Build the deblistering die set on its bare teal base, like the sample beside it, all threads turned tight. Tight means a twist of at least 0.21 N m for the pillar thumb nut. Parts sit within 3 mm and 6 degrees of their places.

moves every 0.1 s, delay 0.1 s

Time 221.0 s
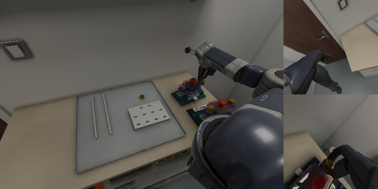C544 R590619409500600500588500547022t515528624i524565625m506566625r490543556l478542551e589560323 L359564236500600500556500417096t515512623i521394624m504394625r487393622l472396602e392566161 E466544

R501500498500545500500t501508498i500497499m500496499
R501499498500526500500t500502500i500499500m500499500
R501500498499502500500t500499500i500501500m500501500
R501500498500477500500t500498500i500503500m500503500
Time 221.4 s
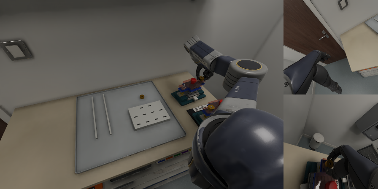C544 R590618408500600499600500500024t515527625i524565625m506566625r490543556l478542551e578561331 L359564235500600500556500417096t515512623i521394624m504394625r487393622l472396602e393566160 E466544

R501499498500459500500t500497500i500504500m500504500e538496469
R501499498500451500500
R500499499500448500500t500498500e536498462 Le499499501
R499500500500448500500i500501500r500499504l501499503
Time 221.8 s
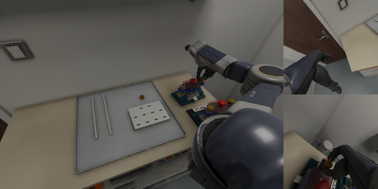C544 R590619409501600499584500554030t515524625i524569625m507570625r490543556l478542551e594560317 L359565235500600500556500417096t515512623i521394624m504394625r487393622l472396602e392567161 E466544

R499499499501449501500i500501500e524507467 Le499499501
R499499499501454501500r500498507l501498506e518505474
R500498499501459500500i500501500l500499504
R500498500501461500500r500500504
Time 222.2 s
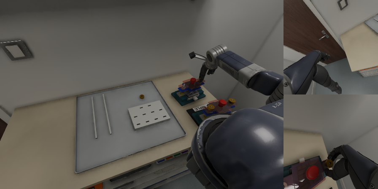C544 R590618408501600499528501596032t515523624i524570625m507570625r490541561l478540555e601563306 L359564236500600500556500417096t515512623i521394624m504394625r487393622l472396602e392566161 E466544

R501499500501462501500r500500502l500500502
R501499499501462500500r500500502
R500499499501461500500l501500502e491512514
R501500499500459500500r500500502
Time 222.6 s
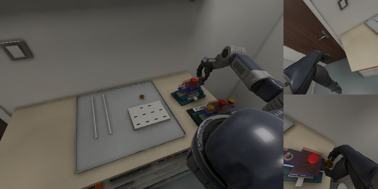C544 R590618409500600500472500596032t515523624i524570625m507570625r490541565l478540558e599571308 L359564236500600500556500417096t515512623i521394624m504394625r487393622l472396602e392566161 E466544

R500499499500464500500t500505500i500496500m500495500r500499501l501499502
R499500499501480500500
R501499499501494499500t500505500i500496500m500495500
Rt500502499i499500500m500499499
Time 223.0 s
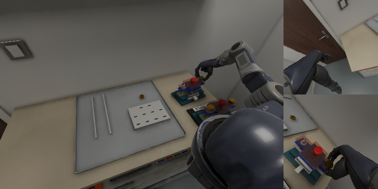C544 R590618408500600501436499577026t515526625i524567625m507566626r490540566l479539560e594571315 L359564236500600500556500417096t515512623i521394624m504394625r487393622l472396602e392565161 E466544

R501499498500507499500t500509497i499498499m500496498r500500498l500501498
R501499499500524500500t501516495i499494498m499492496r500500497l500500497
R500499499500537500500t502521493i499491497m499489496l501500497e519494473
R500498499501540500500r500500497l501500497
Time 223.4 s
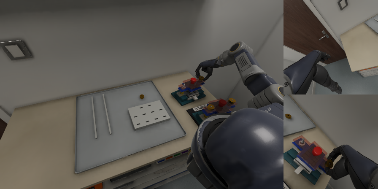C544 R590618408500600500455500590022t516529624i524566625m506566625r490540564l479539558e599570308 L359564235500600500556500417096t515512623i521394624m504394625r487393622l472396602e392565161 E466544

R500498499501538500500t501516496i499493499m500491497r500500497
R500498499500538501500t501518495i499492498m500490496l500500497
R500499499500539501500t501515496i499494499m500491497r500500497l500500498e498494505
R500499499500539500500t501513496m500492497l500500498e493511511
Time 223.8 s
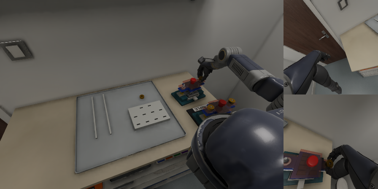C544 R590619408501600500511500599021t516529624i524565625m506566625r490540561l479539555e601565306 L359564236500600500556500417096t515512623i521394624m504394625r487393622l472396602e392566161 E466544

R500499499500543500500t501511497i499496499m500493498r500501497l500501498
R501499499500548500500t501512497i499495499
R501499499500550500500t500510498i499496499l500501498
R501499499500551500500t500509498m499494498r499501499
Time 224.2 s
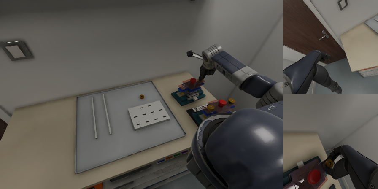C544 R590619409501600500576500564022t516529624i523565625m507566625r491541558l479540552e594567316 L359564236500600500556500417096t515512623i521394624m504394625r487393622l472396602e392566161 E466544

R501499499500551500500t500509498i500497499l500501499
R501499499500551500500t500508498i500498499m499495498e455497540
R500499498500538500500t500504499i500499500m500498499
R500499498500517500500t501500500i500501500m501500500r501499500l500499500
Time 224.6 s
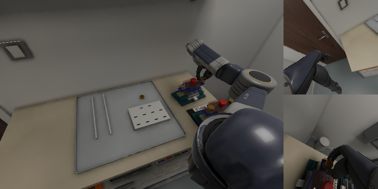C544 R590618409500600500600500505023t515528624i524565625m506566625r490541557l478541551e578566331 L359564235500600500556500417096t515512623i521394624m504394625r487393622l472396602e392566161 E466544

R501499498500492500500t500498500i500502500m501501500
R501499498500468500500t501497500i500503500m500503500
R501499498500454500500t500497500i500504500m500504500e540501466
R501499498500450500500t500498500i500502500m500503500
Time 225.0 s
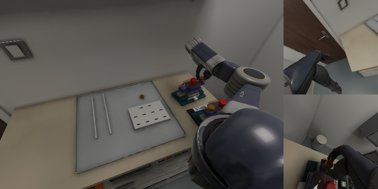C544 R590618408501600499593500536029t516525624i524569625m507569625r491540557l478540551e588566323 L359564235500600500556500417096t515512623i521394624m504394625r487393622l472396602e392566161 E466544

R500500499500449500500e533504461
R499500500500448501500t500499500r499500503l501500503
R499499500501450501500r500499504e520506470
R500499499501455500500i500501500r499500507l501499506e513504479
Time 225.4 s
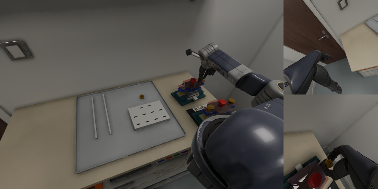C544 R590618409501600499551501586031t516524624i524570625m507570625r490540558l479540553e599569309 L359564236500600500556500417096t515512623i521394624m504394625r487393622l472396602e392566161 E466544

R500499499501458500500r500500505l500499504
R500499499501459501500l500500503
R501499499501460501500r500500502l500500502
R501499499501460500500r500500502e492508511
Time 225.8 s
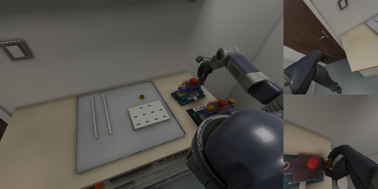C544 R590618409500600500491500600032t516523624i524570625m507570625r490540564l479539558e600574306 L359564236500600500556500417096t515512623i521394624m504394625r487393622l472396602e392566161 E466544

R501500499501459499500l500500502
R500499499500460499500t499504500i500497501m499495500
R499500499500475500500t499505500
Ri500496500m500495500
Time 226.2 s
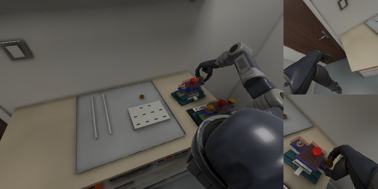C544 R590618409500600500438500579029t515525624i524569626m506568625r490540566l478539560e593574316 L359564236500600500556500417096t515512623i521394624m504394625r487393622l472396602e392566161 E466544

Rt500503499i500498499m500499499
Rt501511497i499495498m500495498r500501498l501500498
R501499499t502518494i499492498m499491496r500500497
Rt502521493i499490497m499488495l501500497
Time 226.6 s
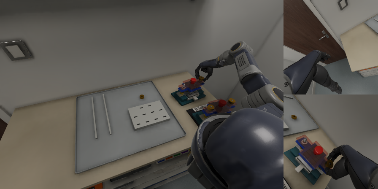C544 R590619408500600500436500577023t515528624i524566625m506567625r490540565l479539559e593574316 L359564235500600500556500417096t515512623i521394624m504394625r487393622l472396602e392566161 E466544

Rt501514496i499493499m500491497r500500497
Ri499494498r500500497l501500497
R500498499500503500500m500492497r500500497
R501499499500517500500t501513496i499495498m500493497r500500497l500500498
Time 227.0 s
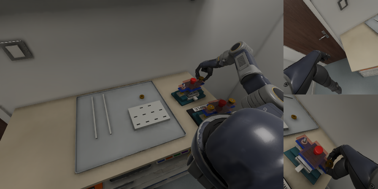C544 R590619409500600500437500577022t515529624i524565625m506566625r490540561l479539556e594574315 L359564236500600500556500417096t515512623i521394624m504394625r487393622l472396602e392566161 E466544

R501499499500533500500t501512497i499496499r500500497l500500498e518502473
R500498499501540500500l500500498
R500498499501540500500t500514496i499494499m500492497r500501498l500501498
R500499499500540501500t500517495i499492498m499490497e505496493
